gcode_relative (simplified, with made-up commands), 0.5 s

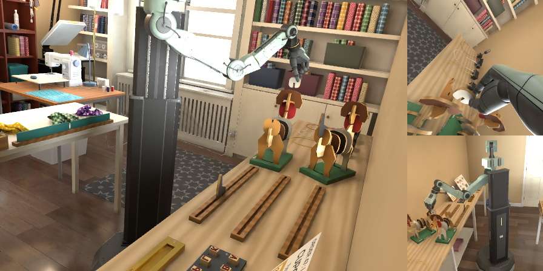R -112 749 438, 26 17 -95, -65 76 -5, 0, tips 19 46 148, 22 69 149, 8 54 76, -13 51 68. Base. Camera 1537 -10 632, -94 16 -31, 13 99 11

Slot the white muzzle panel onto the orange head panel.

G91 G1 X-49.3 Y35.2 Z-39.7 A-5.2 B2.0 C6.6 S0.0
